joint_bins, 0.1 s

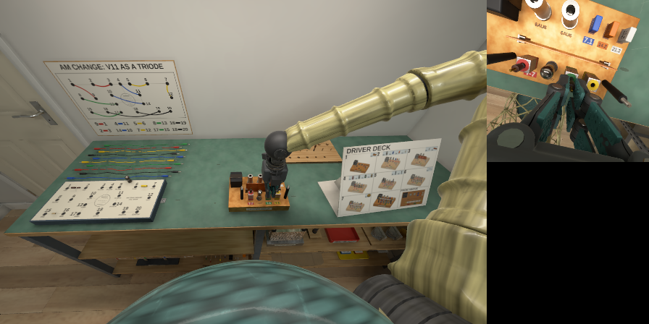R joints 131 47 39 138 -84 -59 -94, 499 -197 125, 1 0 -100, -17 -99 0, 9. Torso joints 649. Base. Camera 130 -16 680, 69 -13 -71, -19 -98 0

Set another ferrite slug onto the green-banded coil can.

127 128 127 128 126 129 129 0 128 128 128 128
